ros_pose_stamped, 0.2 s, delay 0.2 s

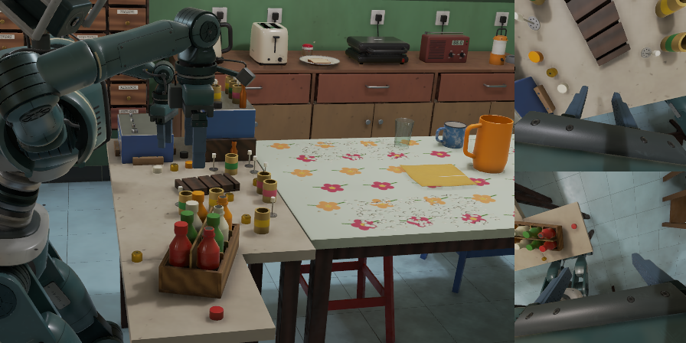R 306 -371 429, 0 0 -100, 0 -100 0, 110. L 329 526 146, 2 -2 -100, -44 -90 1, 44. Base. Camera 157 -1558 838, 20 91 -35, 98 -20 5
right_pose: {position: {x: 0.3056, y: -0.3707, z: 0.4287}, orientation: {x: -1.000, y: 0.000, z: 0.000, w: 0.000}}
right_gripper: {position: 0.1100}
left_pose: {position: {x: 0.3288, y: 0.5257, z: 0.1456}, orientation: {x: 0.974, y: -0.227, z: 0.012, w: 0.007}}
left_gripper: {position: 0.0440}
base: {forward: 0.0000, left: 0.0000, turn_left: 0.000}

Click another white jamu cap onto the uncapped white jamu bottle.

right_pose: {position: {x: 0.3059, y: -0.3709, z: 0.4287}, orientation: {x: -1.000, y: 0.000, z: 0.000, w: 0.000}}
left_pose: {position: {x: 0.3173, y: 0.6226, z: 0.1203}, orientation: {x: 0.984, y: -0.179, z: -0.005, w: 0.002}}
base: {forward: -0.0001, left: 0.0000, turn_left: 0.000}
